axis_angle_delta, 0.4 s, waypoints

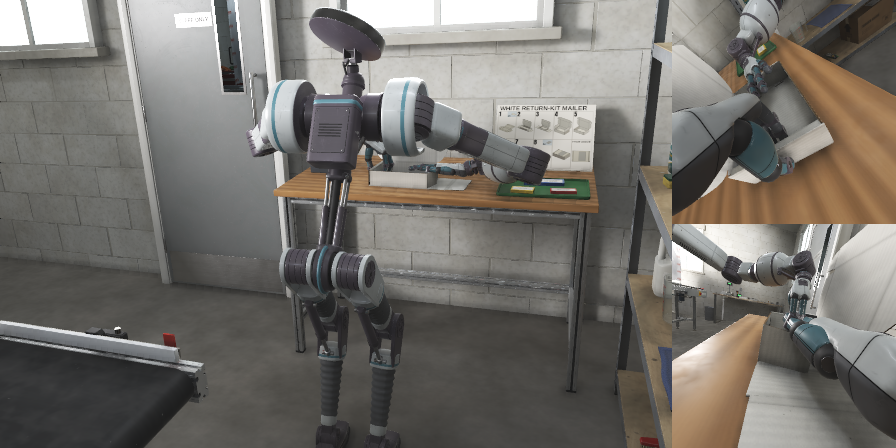R 703 -129 804, -29 54 -79, 29 84 47, 35, tips 68 129 92, 38 178 119, 6 192 122. L 750 115 859, 0 4 -100, 5 100 4, 24, tips 22 -38 153, 30 -82 154, 6 -83 154. Base. Camera -1723 -639 1519, 88 34 -33, 34 -94 -5

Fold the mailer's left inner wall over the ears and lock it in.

right position: -0.1 0.1 -0.6; rotation: -0.27 0.91 0.31 0.2; gripper: 3.3; thumb: -0.1 -0.1 0.1; middle: 0.0 -0.4 0.5
left position: 0.4 0.5 -0.5; rotation: -0.99 0.11 -0.01 6.8; gripper: 0.0; thumb: 0.2 -2.6 -0.9; index: 0.0 1.8 -0.5; middle: 0.1 1.1 -0.3
base: 0.0 0.0 0.0
